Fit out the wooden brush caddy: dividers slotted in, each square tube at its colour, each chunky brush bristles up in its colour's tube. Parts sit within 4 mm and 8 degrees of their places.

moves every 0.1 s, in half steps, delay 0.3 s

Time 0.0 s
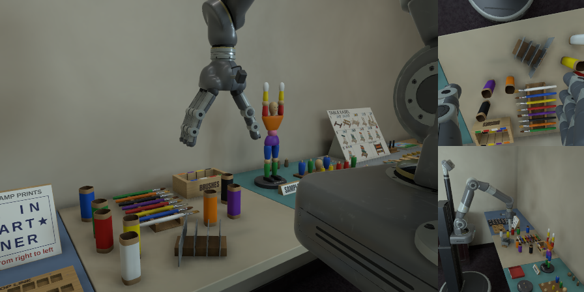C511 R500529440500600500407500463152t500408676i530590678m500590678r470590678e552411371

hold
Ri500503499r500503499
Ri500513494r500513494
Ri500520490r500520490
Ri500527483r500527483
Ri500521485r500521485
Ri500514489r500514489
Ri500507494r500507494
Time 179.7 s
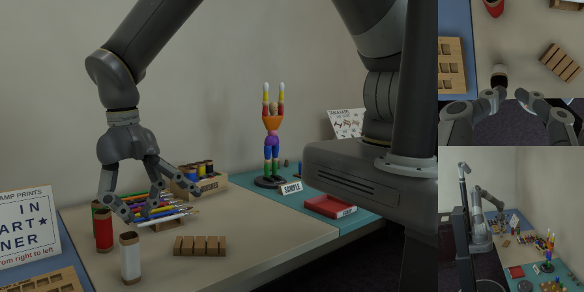C511 R457561397507600505583491555011t500481676i530624657m500516678r470625657e526435362

R501542502
R501538502
R501528502
R502516499
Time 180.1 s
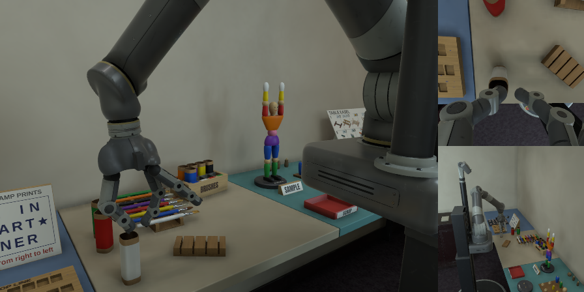C511 R457568397507600505582491557011t500481676i530624657m500516678r470625657e523437362

hold
hold
hold
Rt500505500m500496501
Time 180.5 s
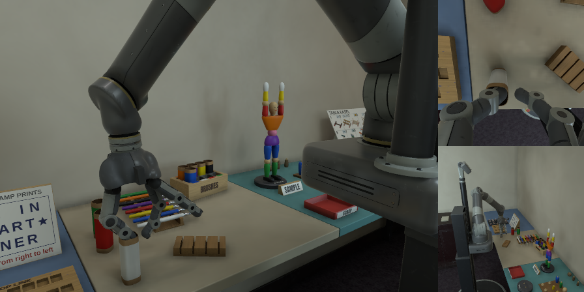C511 R457573397507600505582491557011t500481676i530624657m500516678r470625657e520441362

hold
Rt500505500m500495500
Rt500505500m500494500
Rt500505500m500494500
Rt500503499i500500501m500496498r500499501
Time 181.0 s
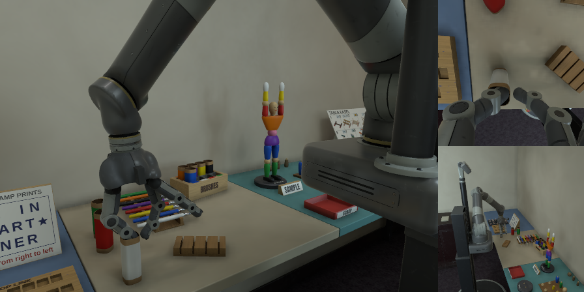C511 R457573397507600505582492557005t500485676i530624657m500513679r470625657e521441362

Rt500507497i500496503m500489495r500495504
Rt500511494i500493506m500482490r500493506
R500492504t500513494i500493506m500480490r500492506
R503478512500498500500t500513494i500492506m500480490r500492506
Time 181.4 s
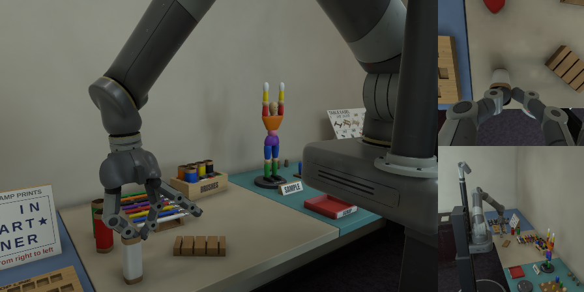C511 R457573397507600505582492557000t500488676i530625657m500510678r470624657e521440362

R509468537i500492506r500492506
R516466570i500492505r500492505
R519464597500498500500i500492505r500492505
R525462613499496498500i500492505r500492505
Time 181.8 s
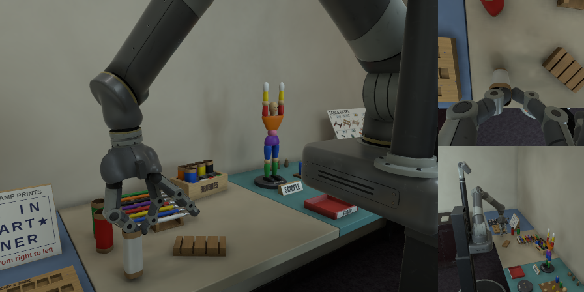C511 R457570399507600505581492558000t500489675i530615665m500508678r470615665e521439363

R526464619499496498500i500492505r500492505
R527466620500496500500i500492505r500492505
R526466619500496500500i500491504r500493504
R526466619502496499500
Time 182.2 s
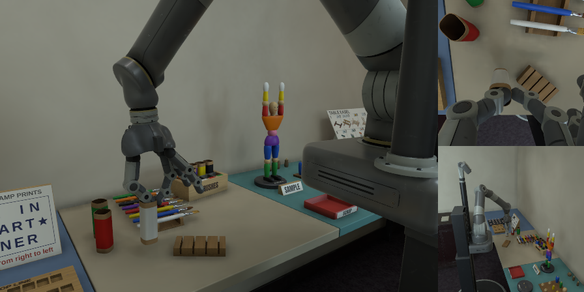C511 R461563418507600505580492559000t500489675i530607670m500508678r470606670e522433373

R527468620502496499500
R527470620500494500500
R527472623500494500500
R527472623500496500500e490508559
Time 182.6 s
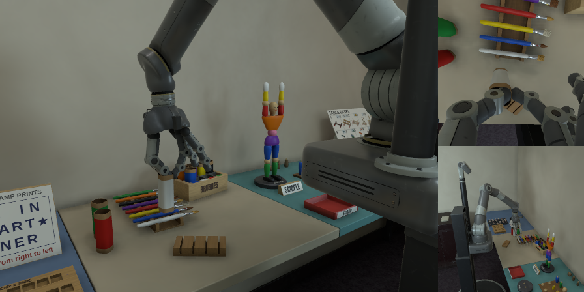C511 R468554448507600505578491562000t500489675i530596676m500508678r470597676e522429388

R527472620503496501500
R527474620503496501500
R527476620500496500500
R527478623500496500500
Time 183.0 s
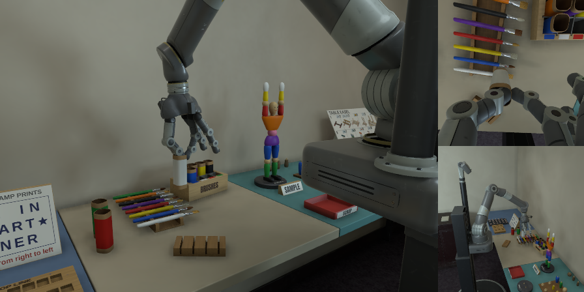C511 R473548476507600505576492565000t500489675i530595676m500508678r470597676e521430402

R527480620500496500500
R527484616501496502500
R522494597
R515506571
